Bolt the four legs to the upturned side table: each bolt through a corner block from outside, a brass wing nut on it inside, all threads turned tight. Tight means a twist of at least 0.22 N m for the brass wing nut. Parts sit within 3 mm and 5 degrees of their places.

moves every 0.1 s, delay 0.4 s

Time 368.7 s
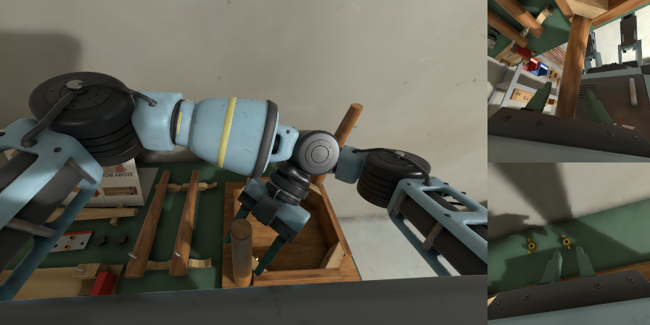C548 R515640371500590544600500502028e574570301 L500587268449566445573501432064e452535298

R499516507
R499513505500498500500
R500509503
R500505501
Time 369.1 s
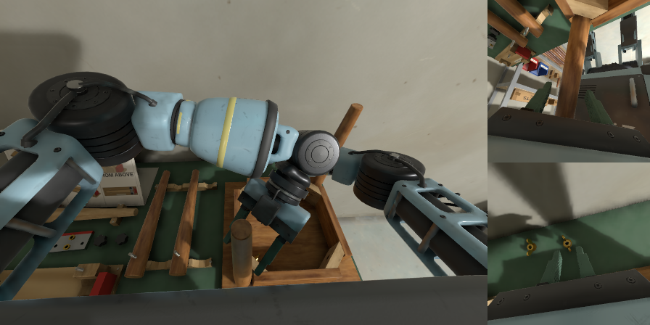C548 R515644373498590544600500504028e571573301 L500587268449566445573501432064e452535298

R500503500
hold
hold
R500500500500500500472
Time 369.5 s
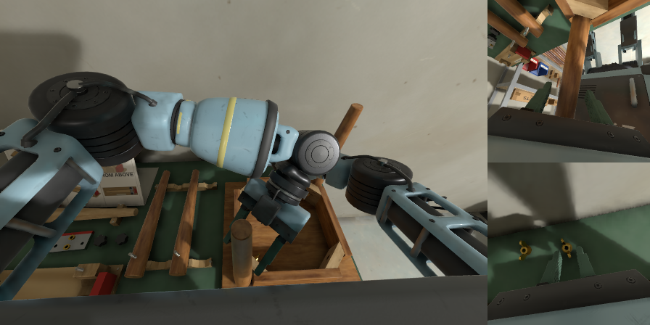C548 R514649375497590544600500507028e568575300 L500587268449566445573501432064e452535298

hold
hold
hold
hold
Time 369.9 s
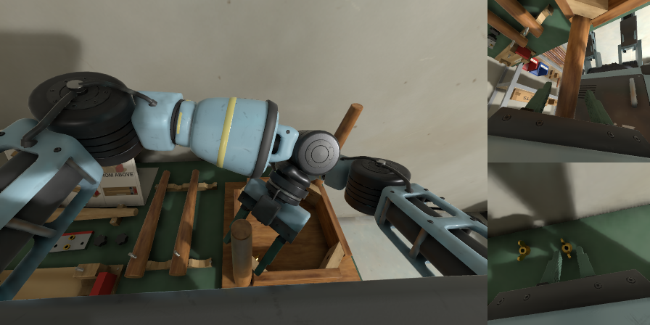C548 R514650375497590544600500507026e568575300 L500587268449566445573501432064e452535298

hold
R500495500
R500490500500501500500
R502484500500503500500e506489504
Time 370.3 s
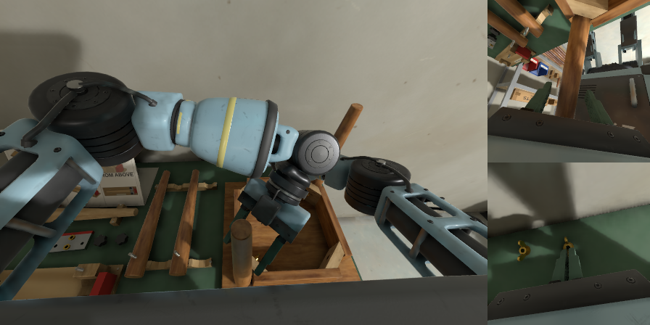C548 R514650375497590544600500507003e568575300 L500587268449566445573501432064e452535298

R505482500500506500500
R512484501499513500500
R519489501499520500500
R525498501499526500500
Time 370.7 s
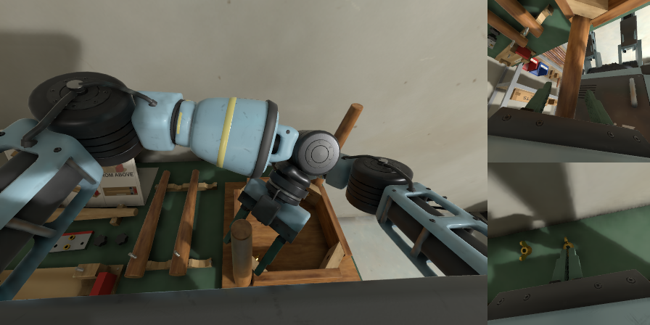C548 R515647374498590544600500506003e570573301 L500587268449566445573501432064e452535298

R530505502500531500500
R532509503500534499500
R532510503500534499500
R528509502500530500500
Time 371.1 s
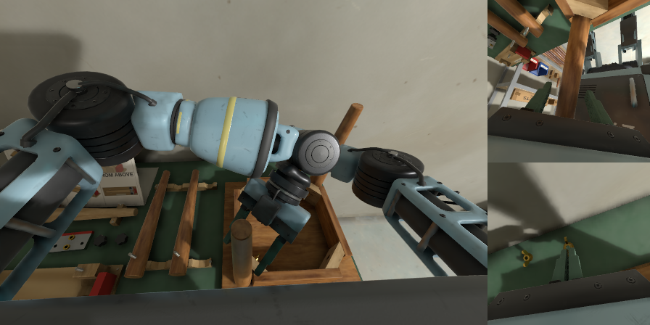C548 R521641375508590543599500483003e571570301 L500587268449566445573501432064e452535298

R523507501501524500500
R516505500501516500500
R509502500500509500500
R504501501500505500500
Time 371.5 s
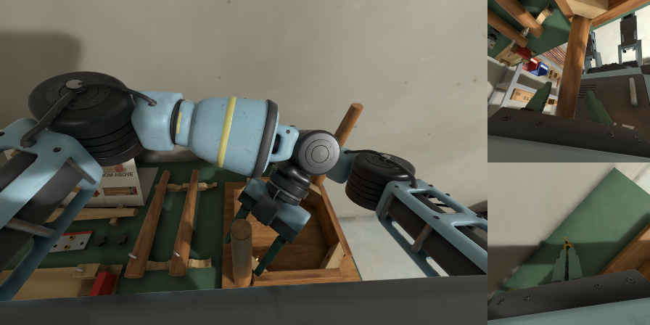C548 R535644376528590533578499437003e566573301 L500587268449566445573501432064e452535298

R502500501
R501500500500501499500
hold
hold
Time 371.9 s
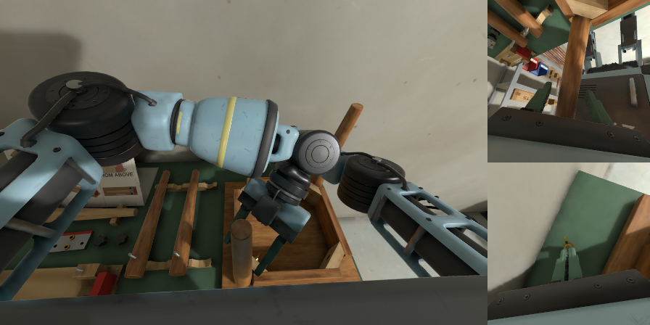C548 R541646376534590527563500422003e563574300 L500587268449566445573501432064e452535298

hold
R500504500
R500508500
R500508500
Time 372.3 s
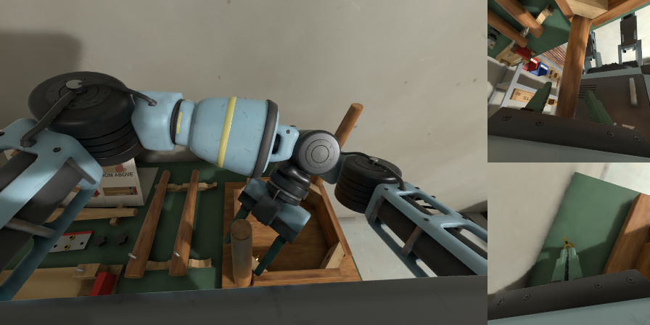C548 R541646376535590527561499421003e563574300 L500587268449566445573501432064e452535298

R500505500501500500515
R500503500
hold
hold
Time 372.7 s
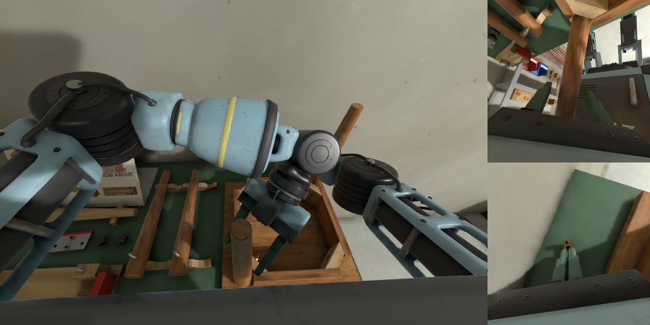C548 R541649376535590527561499421003e561575300 L500587268449566445573501432064e452535298

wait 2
R500500500501500499500
R500500500503500496500
R501500500505500493500
R501500501506500492500
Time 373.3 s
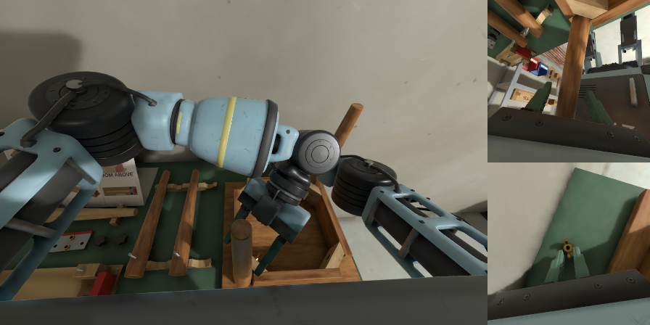C548 R541649376535589527561500421018e561575300 L500587268449566445573501432064e452535298

R501500501505500493500
R501500501503500496500
hold
hold
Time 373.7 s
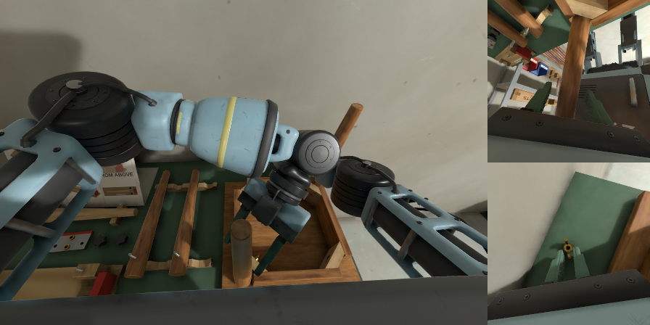C548 R541649376542585532561500421018e560576299 L500587268449566445573501432064e452535298

R500500500500500500482
hold
hold
hold
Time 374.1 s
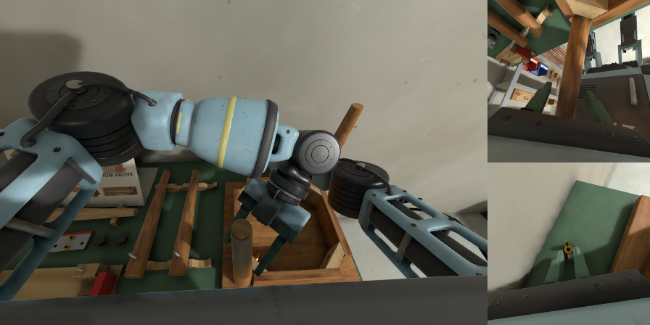C548 R542649376546582535561500421018e559577299 L500587268449566445573501432064e452535298

hold
hold
R500495500e504494503 L502497502
R499488499e509490504 L504495505500499499500
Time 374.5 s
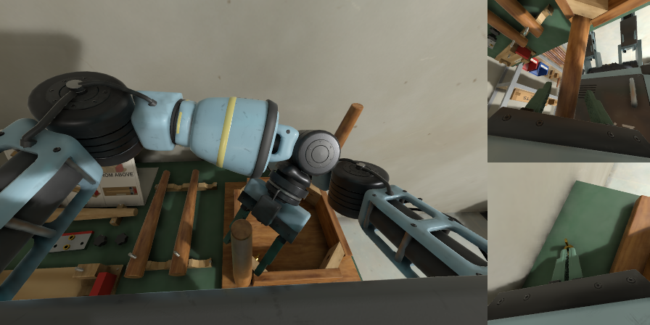C548 R542649376546582535561500421003e559577299 L500587268449566445573501432064e452535298

R498478498500499501500 L506493510502496499500
R496472496499498502500 L506493514503492500500
R491470492499497503500 L503498518505484500500
R487470488499496503500 L498504522507476499500e474496503
R484473485499494504500 L490510525509469500500e460494502
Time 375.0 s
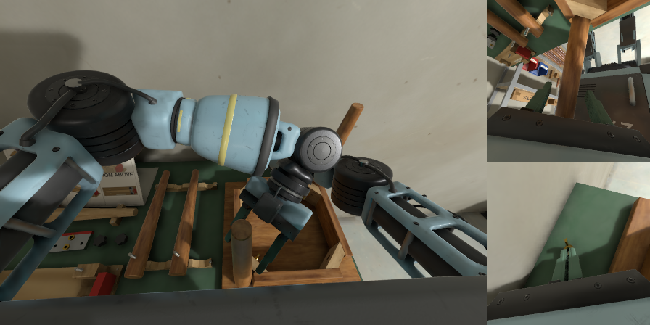C548 R541646376545582536561500421003e563573301 L501586269450567445574500433064e452534298

R482477483499493505500 L482515526510465501500e450495500
R483481482499493506500 L475518526511464501500e444496497
R485483480499492505500 L469519525511463502488e439496492
R487484481499493504500 L465518524510463503500e439496487
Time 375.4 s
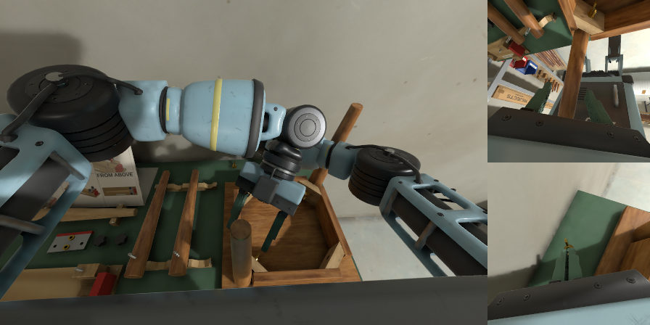C548 R537633372540584537566502425003e572567302 L501586278467572439590505457064e441532298

R488486481500493504500 L462519525509463503500e440498482
R490489482500494504500 L459520524508463503500e444498478
R492489484501495503500 L459519524508464503500e447498474
R493492485500496502500 L460519524507464503500e454498473
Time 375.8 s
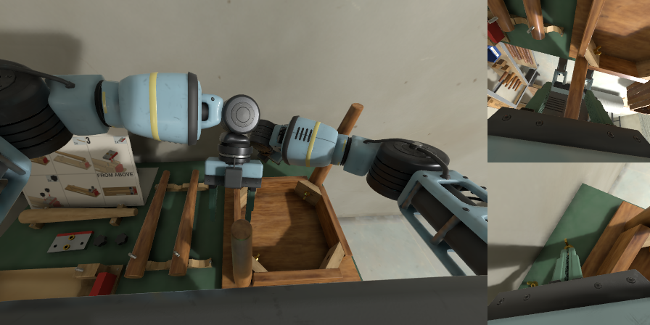C548 R530624364528587541574507433003e580564302 L490594288499581442599510512056e416530295

R495494486500497502500 L461518525507464503500
R497495489501498501500 L466515523507467503500
R499497491501499501500 L472514519505472503500
R499497494 L481509514504480502500
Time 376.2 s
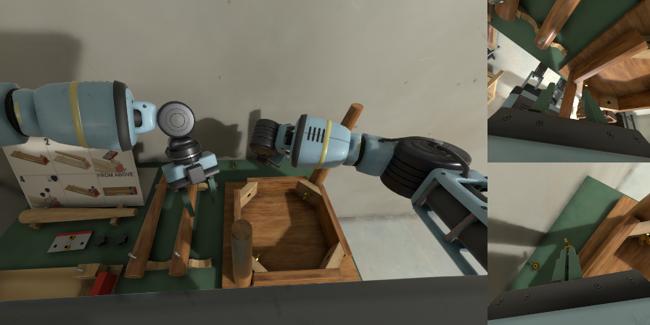C548 R526619356520588543579512440003e585563301 L473603299523588459576510564052e393530284

R500499497500500500500 L490505508502489501500
R500500499 L496502504501495500500
hold
hold
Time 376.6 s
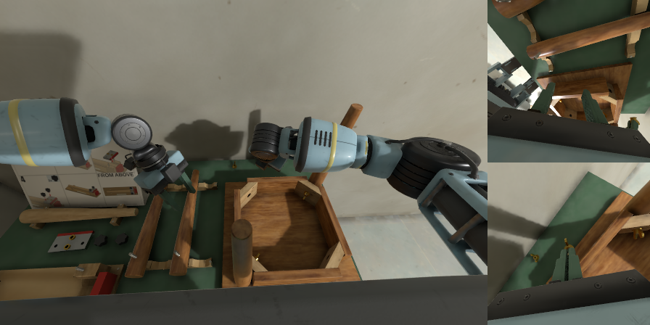C548 R524617352517588545580514442003e587562301 L459609309534592481538505592052e381531275

L500500500
hold
B496496500
B490489500
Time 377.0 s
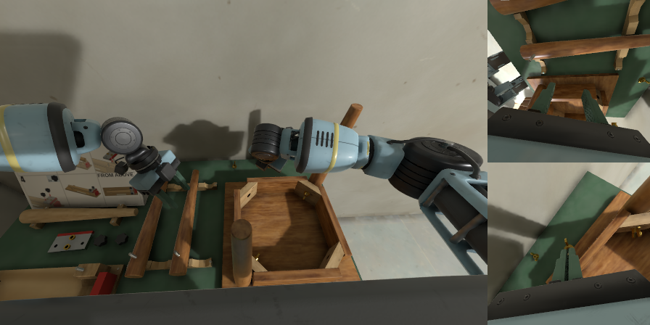C548 R524617352518588545580514442003e587562301 L457610310535592485532504595052e380531274

B484481500
B478474500
B474470500
B472469500
B473469500
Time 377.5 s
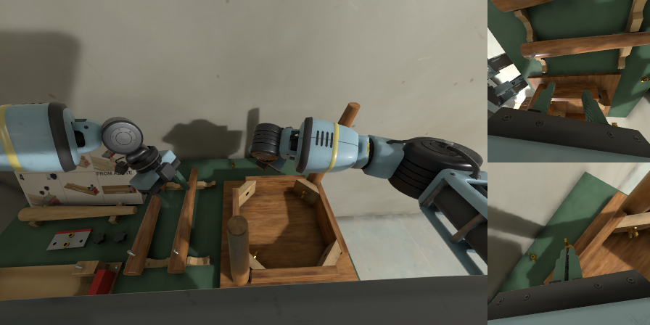C549 R525618351518588544580513442003e587562300 L458610310536592484532504595052e381531274

B476472500
B480476500
B485483500
B491490500
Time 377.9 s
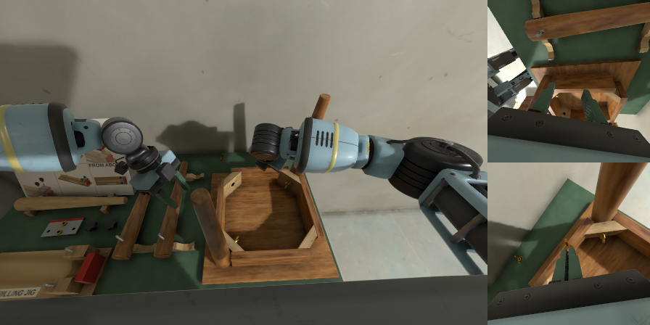C548 R524617352517588545580514442003e587563301 L457610310535592484532504595052e380531275

hold
hold
hold
hold
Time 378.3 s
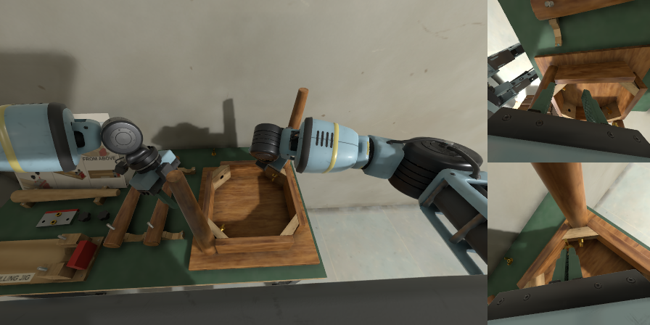C548 R524617352517588545580514442003e586563301 L457610310535592485532504595052e380531275

hold
L499500501500498500500
L495502503500496500500
L488506508501489501500
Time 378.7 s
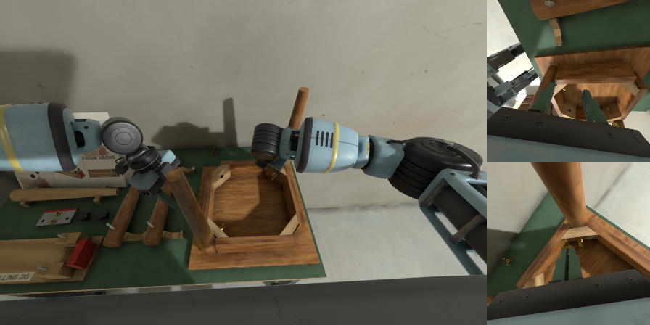C548 R524618351518588545580514442003e587562301 L458610310535592484532504595052e381531274

L480509513501481501500
L471512518502472501500
L463516523502465501500
L459517525502463501500e483512481
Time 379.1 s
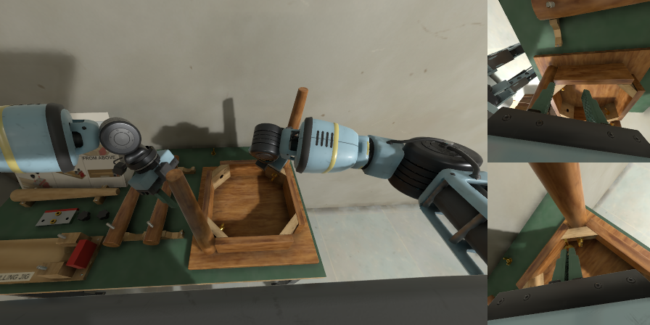C548 R524617351517588545580514442003e587562301 L455611312536593488524504597052e379531273

L458517526502462501500e483517480
L458517525502462500500
L457516526502462500500
L456518524502462500500
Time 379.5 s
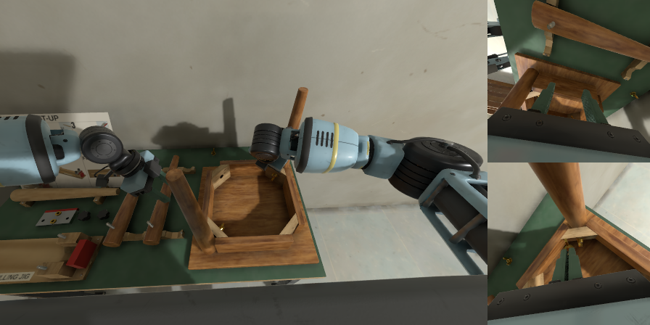C548 R524617351517588545580514442003e587562301 L440617321535593508476501597052e372535265

L455517524502462499500e495513493
L453517524502461498500
L453517523502461498500
L458514521503465499500
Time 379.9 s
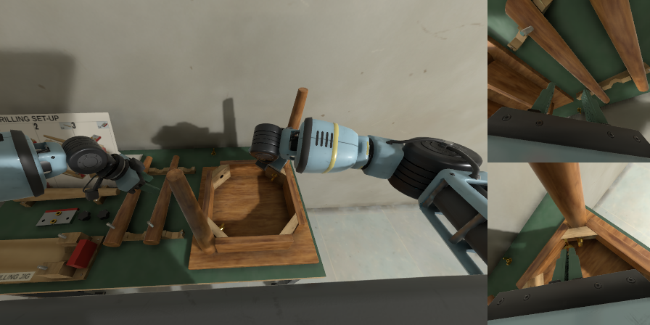C548 R524618352517588545580514442003e587563301 L422625333524593528427499568052e368540260

L465512517502470499500
L476508511501480499500
L487504506501489500500
L494502503501494500500
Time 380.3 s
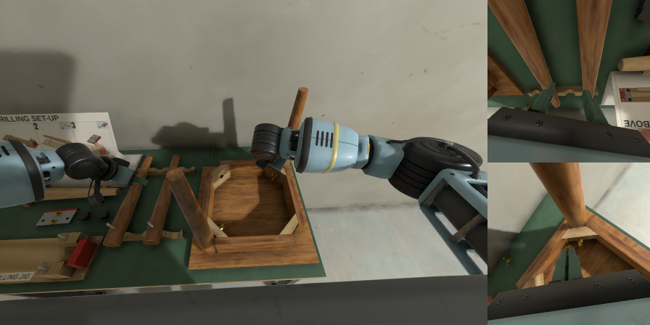C548 R524617352518588545580514442003e587562301 L402632343507591540402499518052e367545260

L497501502501497500500
hold
L499500501500499500500
hold
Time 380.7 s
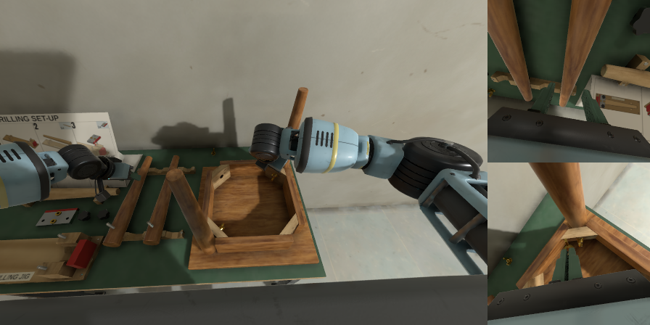C548 R524617352518588545580514442003e587562301 L395635346499591542400500497052e368547261

hold
hold
L501506499
L502512499
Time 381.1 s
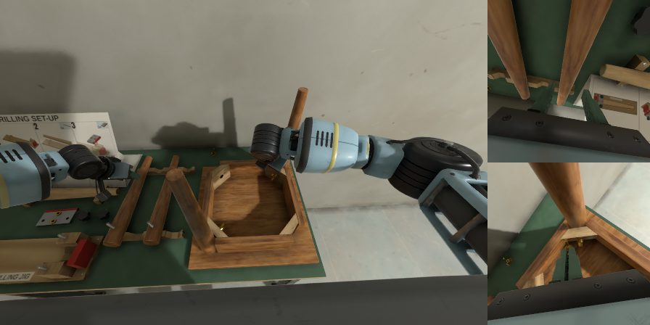C548 R524618352518588545580514442003e587563301 L394635347498591542400500495052e368547261

L501520501e506506509
L500525505
L500526508
L500523509500500501500
L500516508
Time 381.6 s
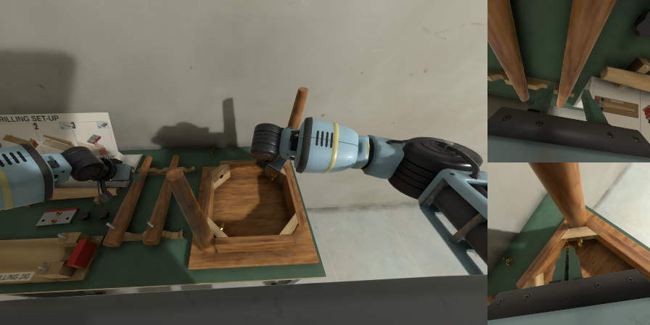C548 R524618352518588545580514442003e587563301 L395639346498591542400500495052e369549263

L500509505
L500504502
hold
hold
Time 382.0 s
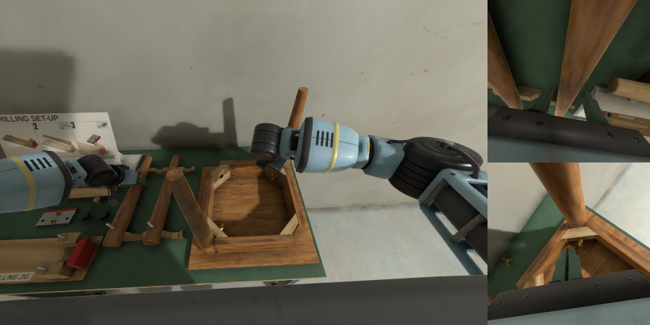C548 R524617351518588545580514442003e587562301 L395649349498591542400500495052e374554268

L500500500500500500480
hold
hold
hold
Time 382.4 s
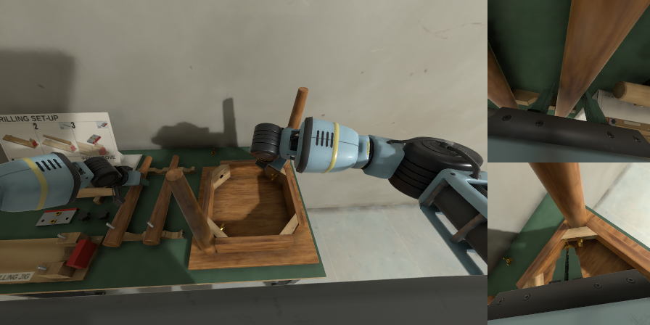C548 R524617351517588545580514442003e587562301 L395651350498591542400500495052e374555268

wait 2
L500495498
L500488496
L500477494
L501467490e488482487
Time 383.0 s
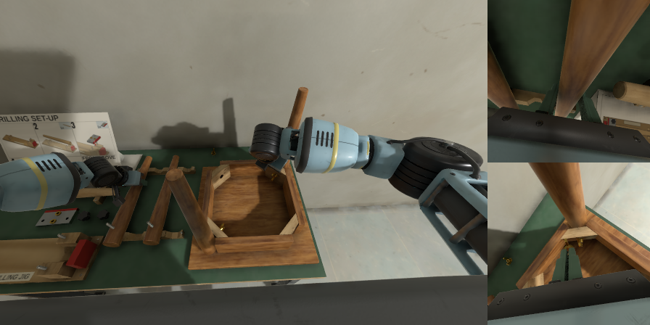C548 R524617351517588545580514442003e587562301 L395651350498591542400500495037e374555268

L502461486e485479481
L502458482499500499500e484480477
L501458479e484483474
L502458477e485485472
